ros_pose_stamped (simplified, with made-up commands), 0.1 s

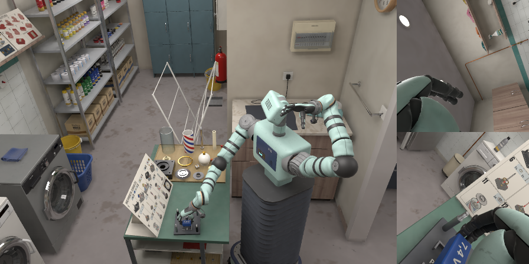R 571 -18 926, 0 0 -100, 91 -42 0, 42, tips 13 11 104, 20 66 105, 6 66 105. L 155 258 1630, 81 54 -21, -58 69 -44, 81, tips 13 10 103, 18 -89 104, 3 -90 105. Base. Camera 922 1086 2340, -32 -76 -57, -91 42 -6
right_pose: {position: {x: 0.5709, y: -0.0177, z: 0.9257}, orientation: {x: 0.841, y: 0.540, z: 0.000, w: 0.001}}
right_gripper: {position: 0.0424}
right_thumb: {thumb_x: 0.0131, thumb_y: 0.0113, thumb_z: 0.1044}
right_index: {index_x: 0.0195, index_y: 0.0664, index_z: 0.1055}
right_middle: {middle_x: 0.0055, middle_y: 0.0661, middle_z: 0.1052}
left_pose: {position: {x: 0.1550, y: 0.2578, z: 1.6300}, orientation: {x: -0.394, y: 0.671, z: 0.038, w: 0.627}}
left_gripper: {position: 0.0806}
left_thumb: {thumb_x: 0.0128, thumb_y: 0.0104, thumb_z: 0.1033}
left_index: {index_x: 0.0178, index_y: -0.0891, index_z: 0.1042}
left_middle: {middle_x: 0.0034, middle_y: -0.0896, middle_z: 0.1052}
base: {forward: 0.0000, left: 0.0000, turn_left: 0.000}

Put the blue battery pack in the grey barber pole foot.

right_pose: {position: {x: 0.5707, y: -0.0176, z: 0.9090}, orientation: {x: 0.841, y: 0.541, z: 0.001, w: 0.001}}
right_gripper: {position: 0.0274}
right_thumb: {thumb_x: 0.0147, thumb_y: 0.0341, thumb_z: 0.0995}
right_index: {index_x: 0.0186, index_y: 0.0551, index_z: 0.1040}
right_middle: {middle_x: 0.0052, middle_y: 0.0538, middle_z: 0.1022}
left_pose: {position: {x: 0.1549, y: 0.2580, z: 1.6300}, orientation: {x: -0.394, y: 0.671, z: 0.038, w: 0.627}}
left_thumb: {thumb_x: 0.0127, thumb_y: 0.0103, thumb_z: 0.1033}
left_index: {index_x: 0.0178, index_y: -0.0890, index_z: 0.1043}
base: {forward: 0.0001, left: 0.0001, turn_left: 0.000}
